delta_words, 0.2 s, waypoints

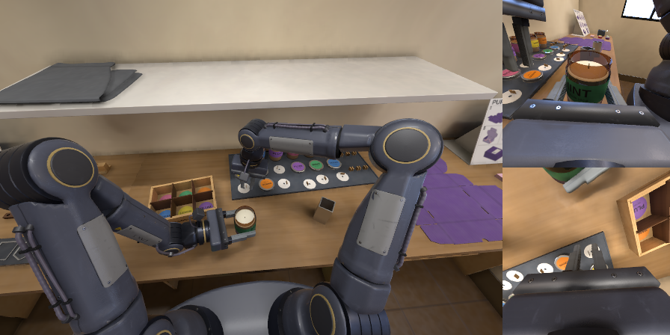R -15 517 404, -10 99 1, -99 -10 13, 20. L -10 532 266, 95 14 28, 28 -1 -96, 66. Base. Head -8 46. Camera 635, 0 73 69, 100 0 0

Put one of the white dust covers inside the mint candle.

R left 3 down 38 away 44 tipaway 1 ccw 11 tipright 4 L up 1 tipaway 0 close 10 B500500500 E501500
